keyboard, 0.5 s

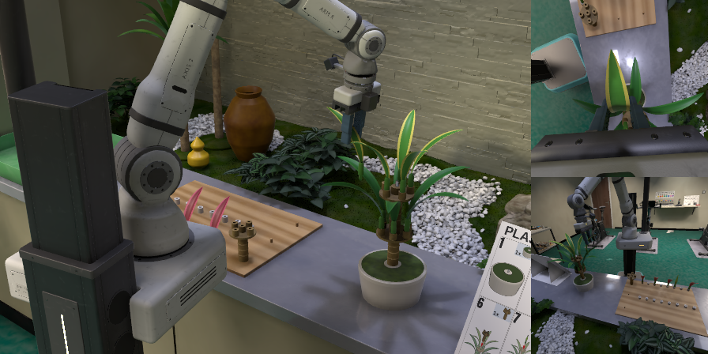R 181 610 1571, -9 99 8, 70 0 72, 29. Base. Camera 999, -1 41 91, 100 2 0

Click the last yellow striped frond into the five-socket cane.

> d37 r5 s11 q3 x29
